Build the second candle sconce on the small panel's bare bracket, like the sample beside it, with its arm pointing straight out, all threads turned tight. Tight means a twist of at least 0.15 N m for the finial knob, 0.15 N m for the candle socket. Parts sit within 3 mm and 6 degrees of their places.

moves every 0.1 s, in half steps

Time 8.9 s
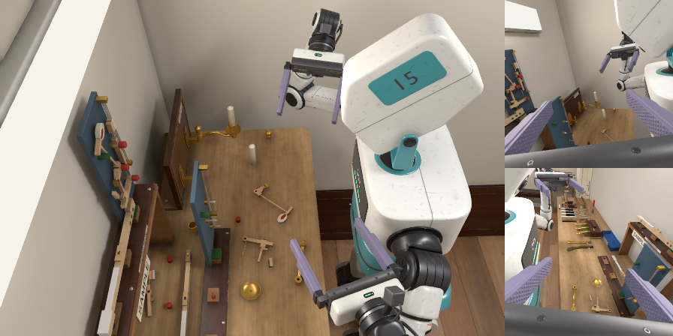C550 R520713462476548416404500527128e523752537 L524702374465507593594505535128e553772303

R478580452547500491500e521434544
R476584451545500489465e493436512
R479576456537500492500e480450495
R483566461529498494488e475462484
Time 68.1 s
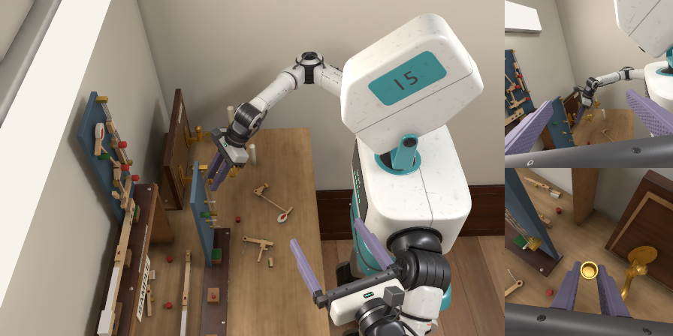C550 R451787474450583477459500591028e531738548 L524702374465507593594505535128e553772303

R557460575502552499500
R547476562501544498500
R532490547499536498500
R525506537500534500500
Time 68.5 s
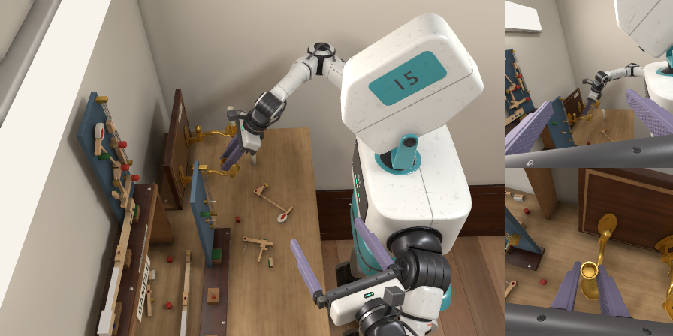C550 R461780487445583495491500600028e539735553 L524702374465507593594505535128e553772303

R521514529501532502500e505498503
R514510519501520502500
hold
hold
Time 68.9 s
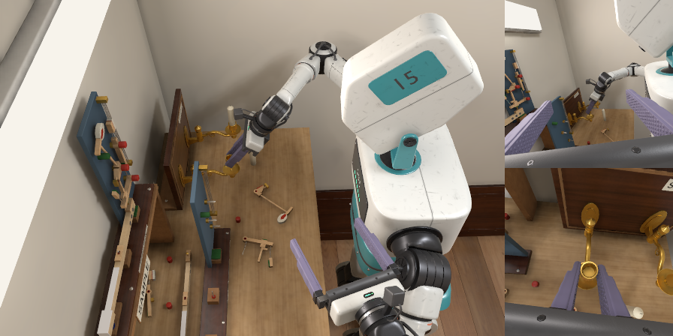C550 R464782492444583503506500600028e540734554 L524702374465507593594505535128e553772304

hold
R499508498
R500516500
R500518500
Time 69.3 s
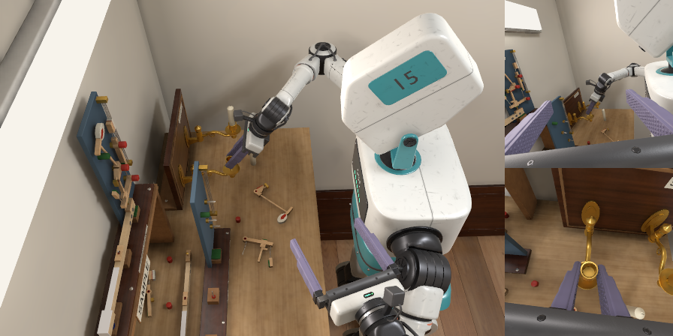C550 R464784492444583504506500600028e540735554 L524702374465507593594505535128e553772304

R500516500
R500516500
R500514500
R502508499
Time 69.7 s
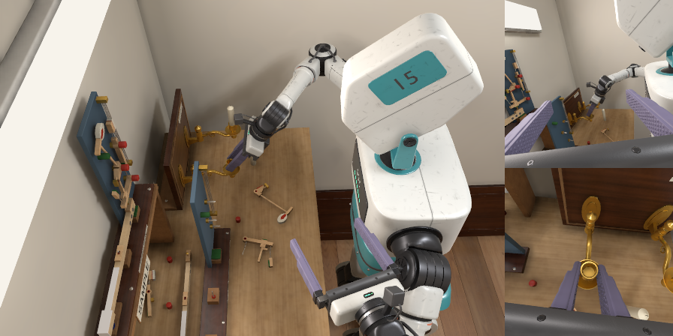C550 R464787492444583503506500600028e540736554 L524702374465507593594505535128e553772304

hold
hold
R500504500500500500520
hold
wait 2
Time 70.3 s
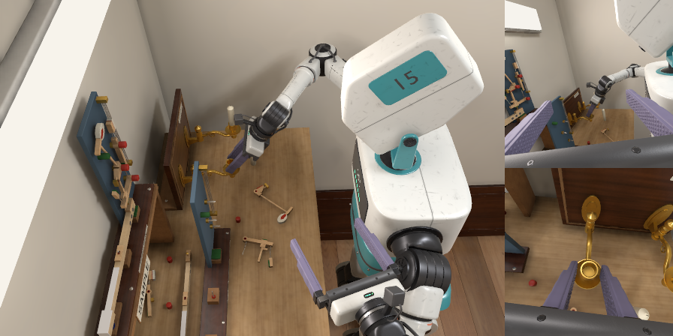C550 R464788492444583503506500600048e540736554 L524702374465507593594505535128e553772304

hold
hold
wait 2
R500502500501500487500
R502504501499500475500
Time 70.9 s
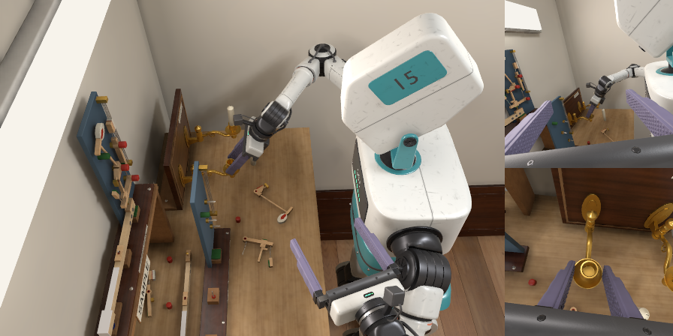C550 R464788492447585503506500600048e539736553 L524702374465507593594505535128e553772304

R500502500497500468500
R502502499498500465500
R502502499498500465500
R504502499499500467500
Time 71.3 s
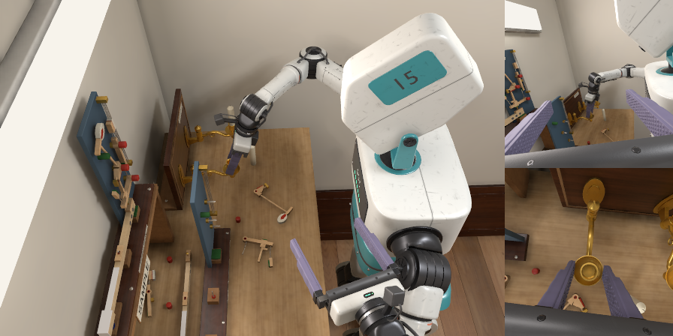C550 R464789492470595502506500600048e531735548 L524702374465507593594505535128e553772304

R502500499497500468500
R502498499497500468500
R504498499498500470500
R504498499499494475491
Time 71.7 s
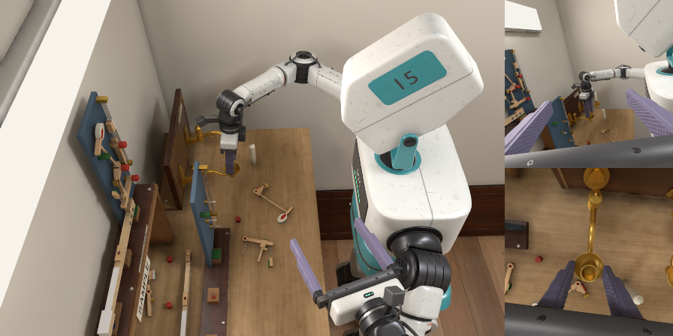C550 R465789491494600500506500600048e523734542 L524702374465507593594505535128e553772304

R502500499502456487500
R500502500501414496500
R499500502500394500500
R501500502500390500500e501490502
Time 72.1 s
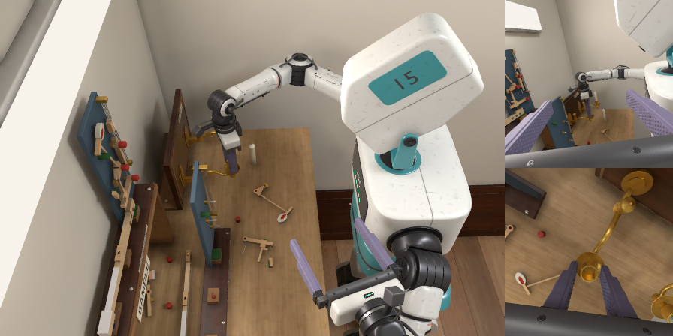C550 R465789491500600500454500589039e521734540 L524702374465507593594505535128e553772304

R500500500500390500500
R499500498500390500500
R500500500498390501500
R500500500498390501500
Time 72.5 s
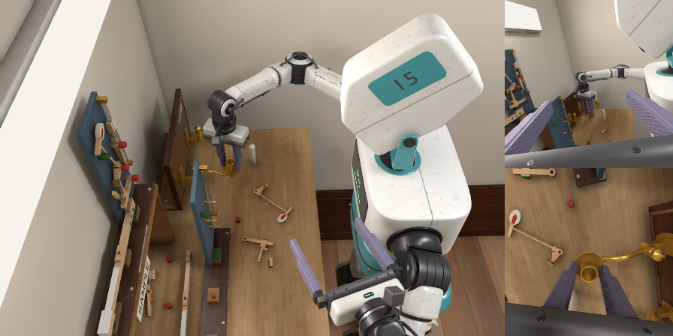C550 R465789491500600500403500526039e521733540 L524702374465507593594505535128e553772303

R500500500500392500500
R500500500500392500500
R500500500500390500500
R500500500500390500500
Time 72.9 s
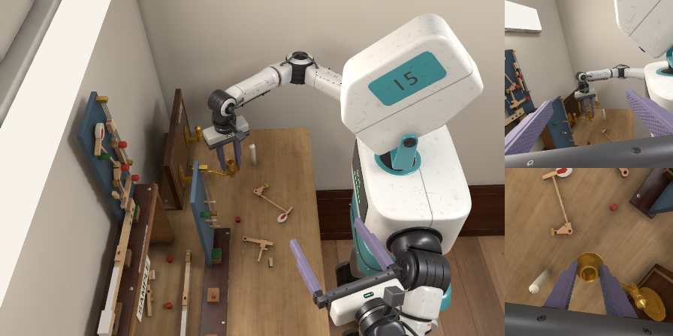C550 R465789491500600500415500447039e521733540 L524702374465507593594505535128e553772303

R500500500500390500500
R500500500500390500500
R500500500500390500500e503492503
R500500500500392500500
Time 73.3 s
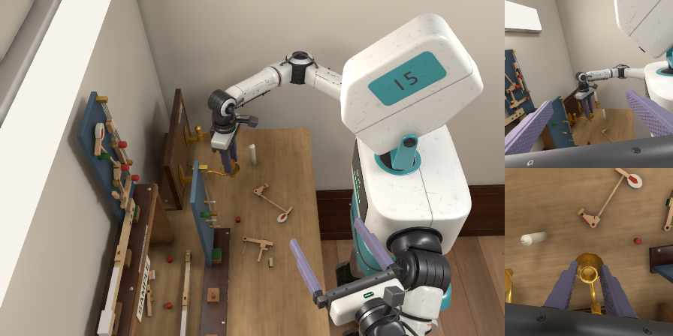C550 R465789491500600500482500402039e521732541 L524702374465507593594505535128e553772303

R500500500500392500500
R500502500500398500461
R501500502500434500500
R501500502500476500500
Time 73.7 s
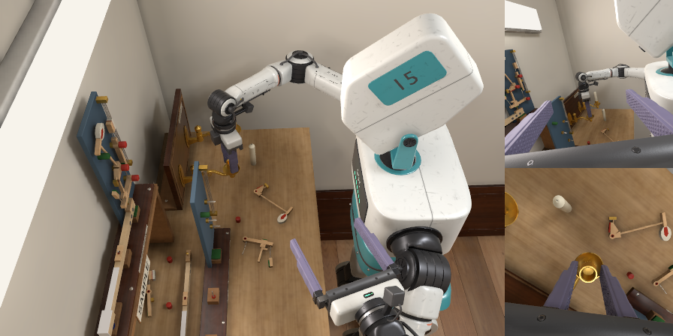C550 R465789491500600500548500412029e521732541 L524702374465507593594505535128e553772304

R500500500500496500500
hold
hold
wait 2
R500500500500546500500
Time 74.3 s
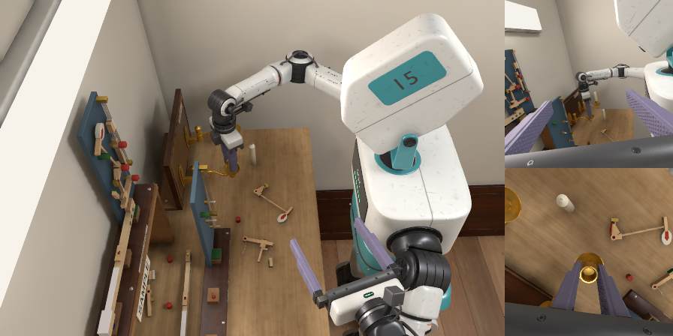C550 R465789492500600500546500411028e521732541 L524702374465507593594505535128e553772304

R500500500500592500500
R500500500500608500500
R500500500500608500500
R500500500500610500500
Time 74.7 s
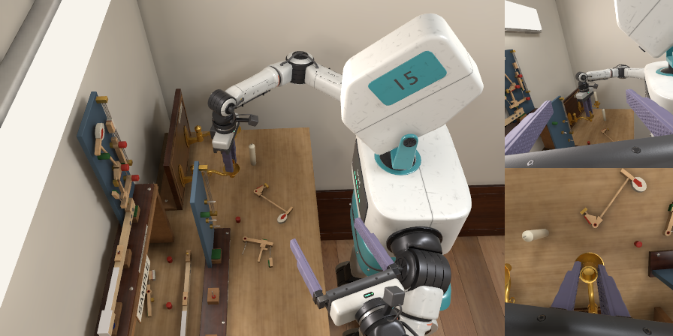C550 R465789491500600500468500405028e521733541 L524702374465507593594505535128e553772303

R500500500500610500500
R500500500500610500500e498494499
R501500502500610500500
R501500502500610500500
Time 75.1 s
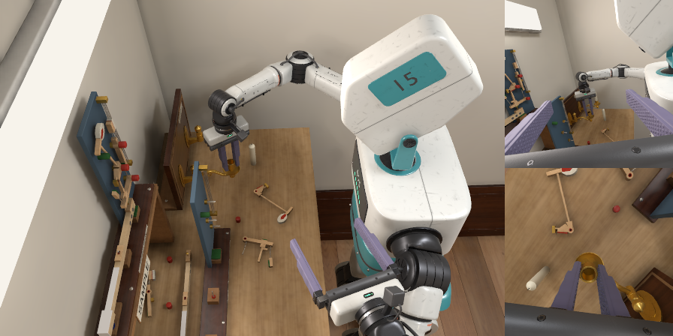C550 R465789491500600500408499460028e521732541 L524702374465507593594505535128e553772303

R501500502502610499500
R501498502500610500500
R501498502500610500500
R502498501500610500500
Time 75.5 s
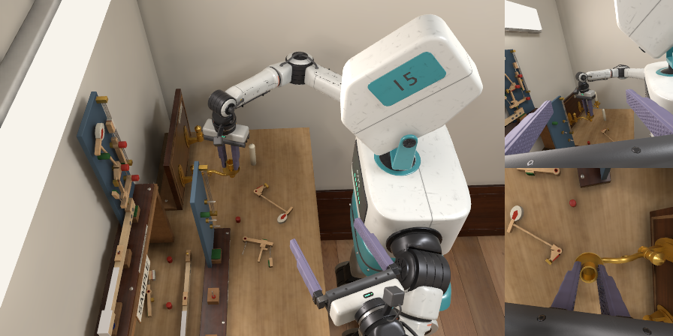C550 R465789491499600500408500540028e521733540 L524702374465507593594505535128e553772303

R502498501500608500500
R502498501499608498500
R502498501499610498500
R502498501500610500500
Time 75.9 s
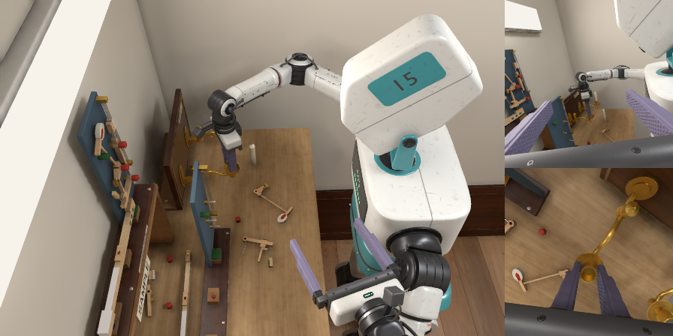C550 R465789491500600500467500594028e521734540 L524702374465507593594505535128e553772303

R502498501500610500500e500496500
R502498501499610498500
R504498501499610498500
R504498499500610500500
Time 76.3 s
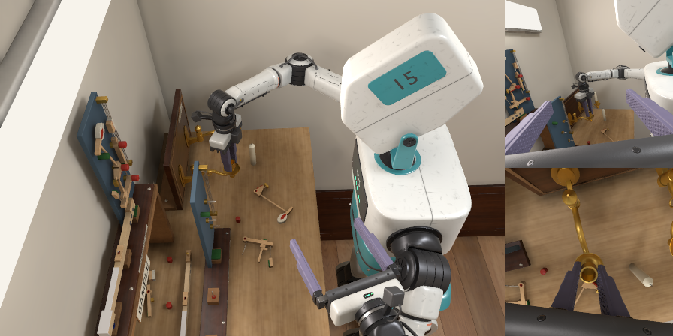C550 R465789492500600500547500588028e521734540 L524702374465507593594505535128e553772304

R504498499500608500500
R504498499499608498500
R502498499500610500500
R502498499500610500500
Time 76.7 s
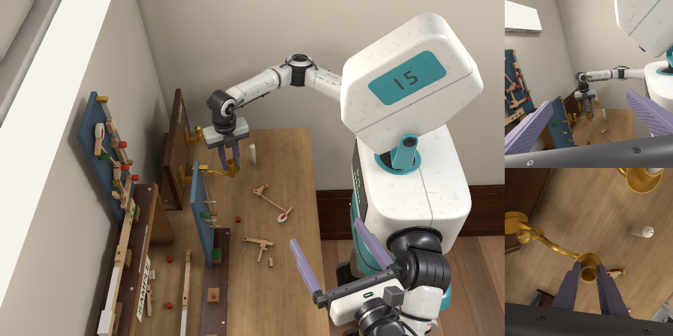C550 R465789492500600500597500525028e521735540 L524702374465507593594505535128e553772304

R502498499500610500500e498496499
R501498498500610500500
R501498498500602500510
R501498498500564500500
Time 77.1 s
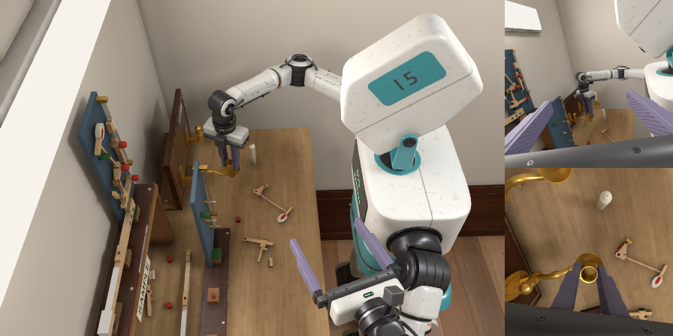C550 R465789492500600500588500452028e521735540 L524702374465507593594505535128e553772303

R502498499500524500500
hold
R500500500500494500500
R498502501500456500500
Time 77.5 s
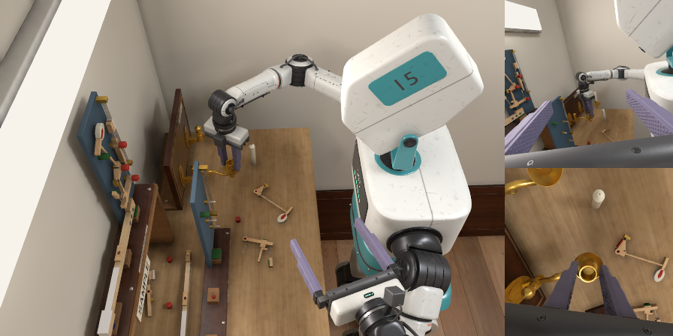C550 R465789491500600500588500453038e521735540 L524702374465507593594505535128e553772303

R500502500500414500500
R500500500500394500500
R500500500500390500500
R500500500500390500500
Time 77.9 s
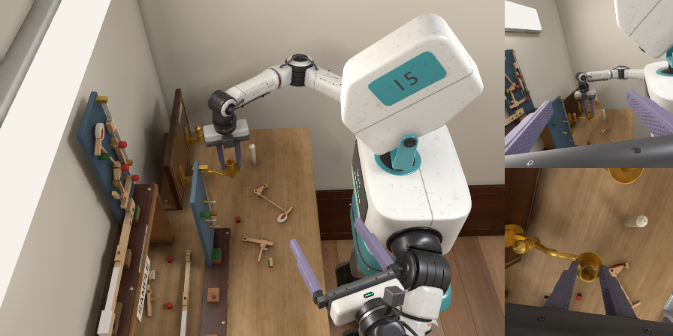C550 R465789491500600500596500529038e521735540 L524702374465507593594505535128e553772303

R500500500500390500500
R501500502500390500500
R501500502500390500500
R500500500500390500500e501488502
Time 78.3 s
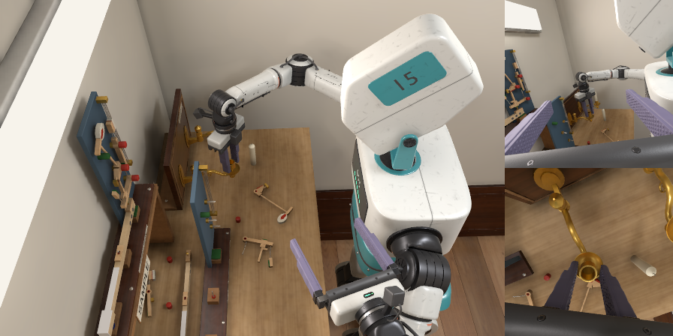C550 R465789492500600500544500590038e521735540 L524702374465507593594505535128e553772303

R500500500500390500500
R498500501500390500500
R500500500500390500500
R500500500500390500500
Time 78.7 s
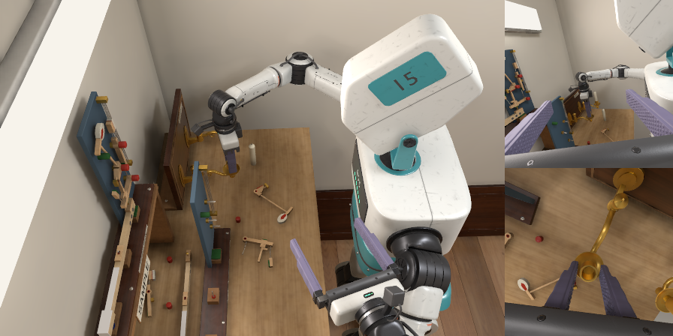C550 R465789492500600500463500593038e521733540 L524702374465507593594505535128e553772303

R500500500500390500500
R500500500500390500500
R500500500500390500500
R500500500499390498500
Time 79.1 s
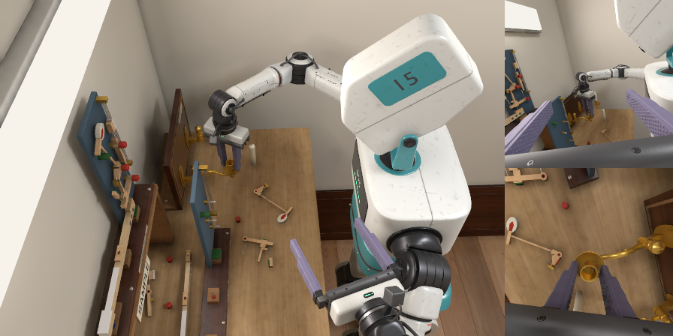C550 R465789492500600500407500535038e521733541 L524702374465507593594505535128e553772303

R500500500499390498500
R500500500500390500500
R500500500500390500500
R500500500500390500500
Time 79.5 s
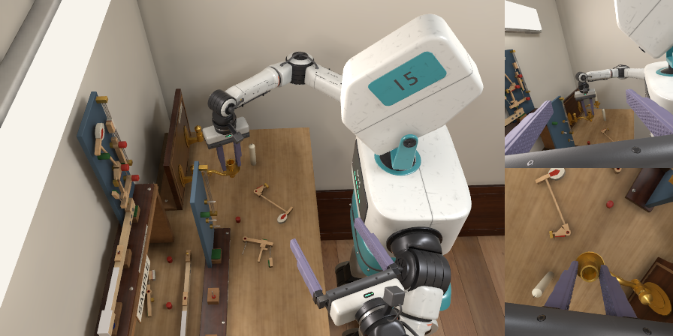C550 R465789492500600500411500455038e521733540 L524702374465507593594505535128e553772303

R500500500500390500500e503492503
R500500500500390500500
R500500500500390500500
R500500500500390500500
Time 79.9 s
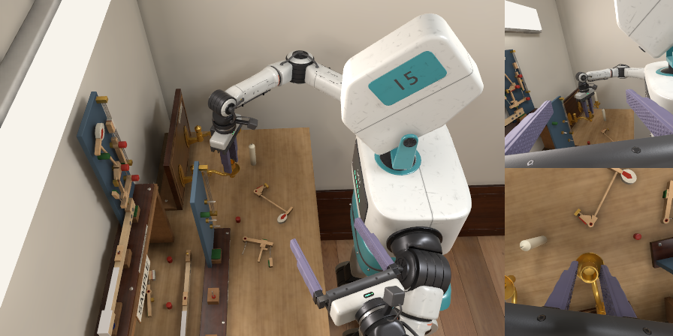C550 R465789492500600500473500404038e521732541 L524702374465507593594505535128e553772303

R500500500500390500500
R500500500500390500500
R500500500500396500462
R500500500500434500500
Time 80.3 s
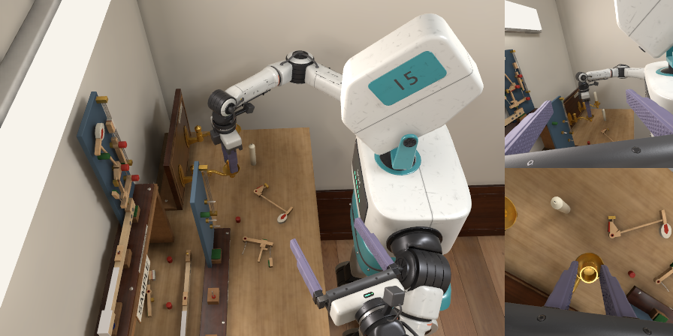C550 R465789492500600500547500412037e521732541 L524702374465507593594505535128e553772303

R500500500500476500500
hold
hold
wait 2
R500500500500546500500
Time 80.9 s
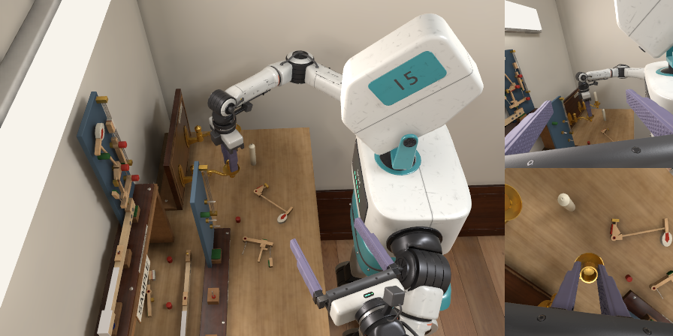C550 R465789492500600500548500412028e521732541 L524702374465507593594505535128e553772303

R500500500500592500500
R500500500500608500500
R500500500500610500500e500498500
R500500500500610500500
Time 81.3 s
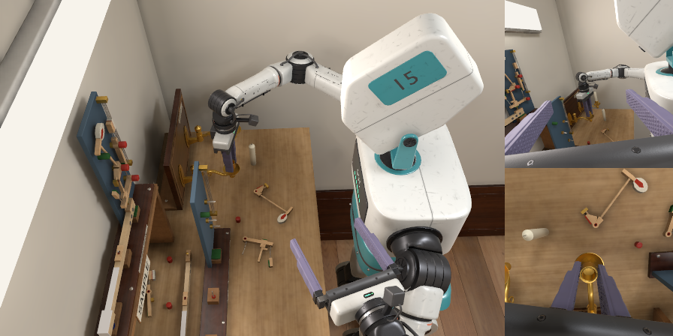C550 R465789491500600500469500405028e521733541 L524702374465507593594505535128e553772304

R501500502500610500500
R501500502500610500500
R501500502500610500500
R501500502499610498500
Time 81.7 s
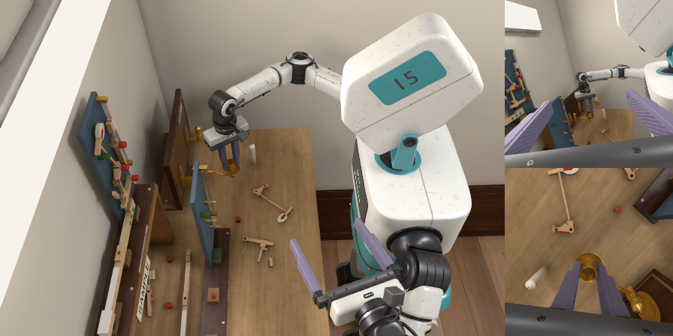C550 R465789491500600500409499458028e521733541 L524702374465507593594505535128e553772304

R501500502499610498500e498496499
R501500502500610500500
R501500504500610500500
R501500504499610498500
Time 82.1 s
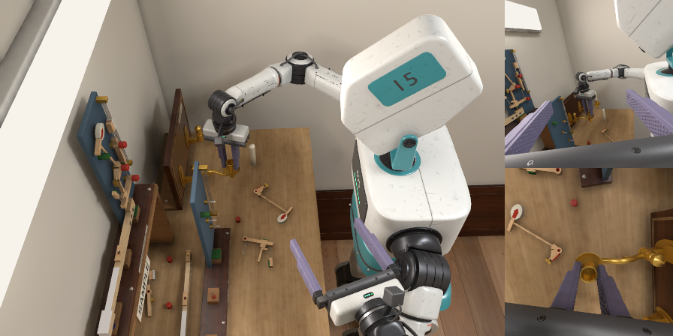C550 R465789491500600500408500538028e521733541 L524702374465507593594505535128e553772303

R503500503500610500500
R502500501500610500500
R502498501499610498500
R502498501499610498500
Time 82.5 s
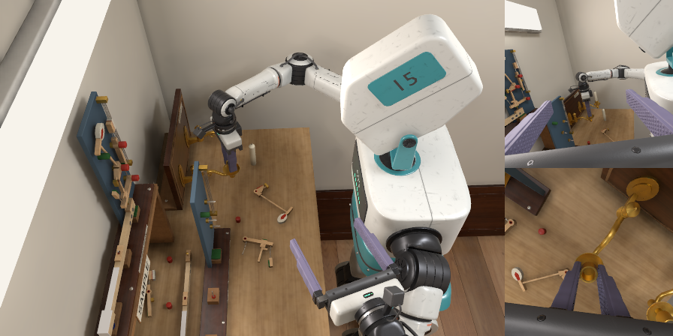C550 R465789491499600500466500594028e521734540 L524702374465507593594505535128e553772303

R502498501499610498500
R502498501499610498500e500496500
R502498501499610498500
R504498501500610500500
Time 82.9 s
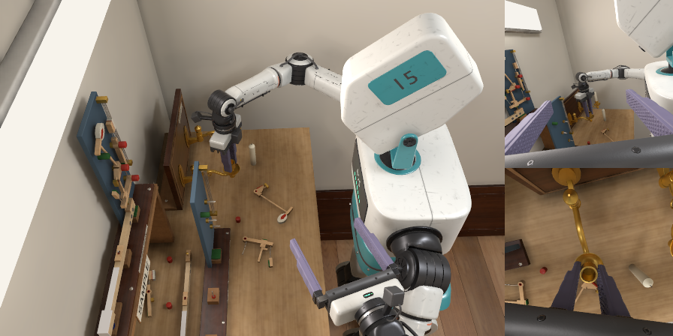C550 R465789492500600500546500589028e521734540 L524702374465507593594505535128e553772304

R504498501500610500500
R502498499499610498500
R502498499499610498500
R502498499500610500500
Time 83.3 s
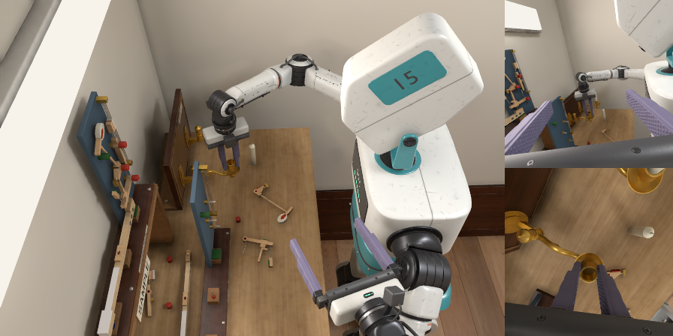C550 R465789492500600500597500526028e521735540 L524702374465507593594505535128e553772304

R502498499500610500500
R502498499500610500500
R502498499500604500510e498496499
R502498499500566500500
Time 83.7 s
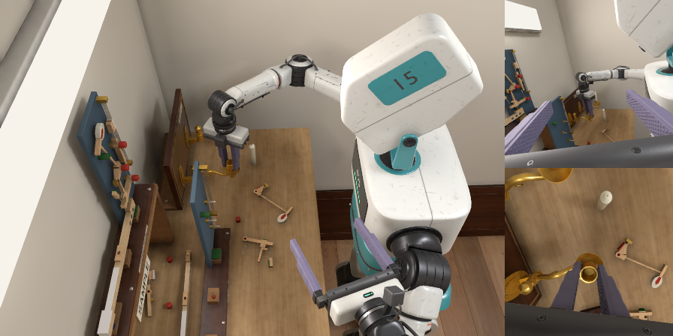C550 R465789492500600500588500452028e521735540 L524702374465507593594505535128e553772304

R502498499500524500500
hold
R500498500500494500500
R498500501500456500500
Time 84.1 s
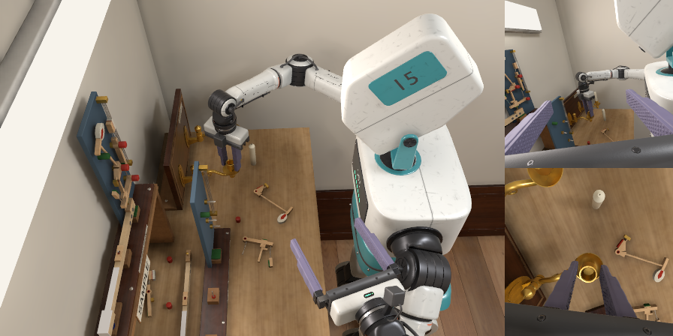C550 R465789492500600500588500453038e521735540 L524702374465507593594505535128e553772303

R500502500500414500500
R500500500500394500500
R500500500500390500500
R500500500500390500500
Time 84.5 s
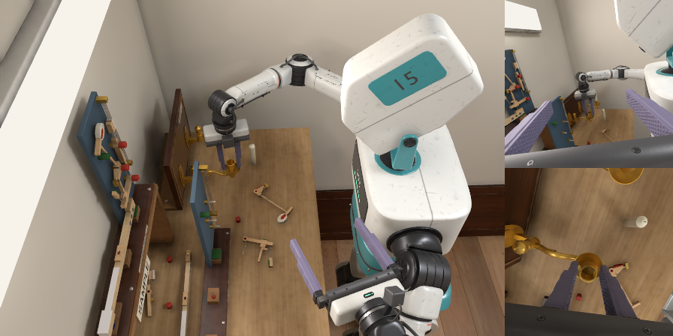C550 R465789492500600500596500529038e521735540 L524702374465507593594505535128e553772303

R500500500500390500500
R500500500500390500500
R500500500500390500500
R500500500500390500500
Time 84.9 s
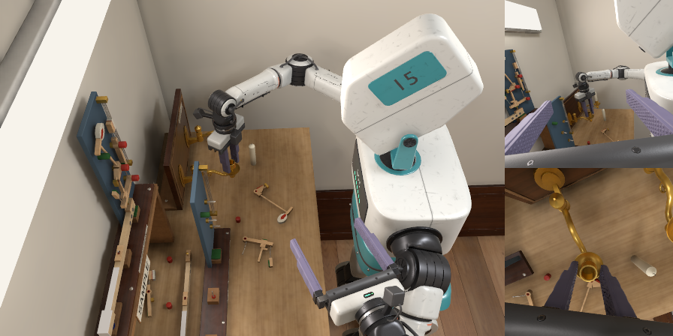C550 R465789492500600500543500590038e521735540 L524702374465507593594505535128e553772303

R500500500500390500500e503492503
R500500500500390500500
R500500500500390500500
R500500500500390500500
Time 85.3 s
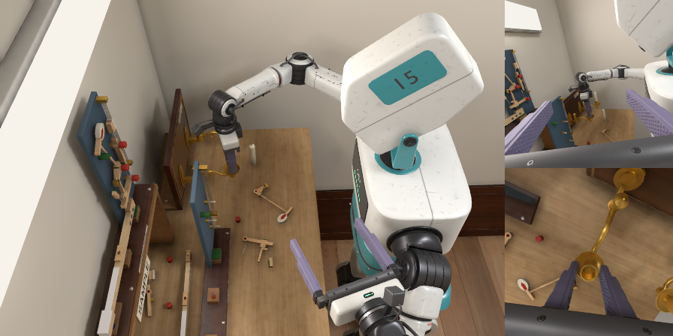C550 R465789492500600500463500593038e521733540 L524702374465507593594505535128e553772304

R498500501500390500500
R498500501500390500500
R500500500500390500500
R500500500500390500500
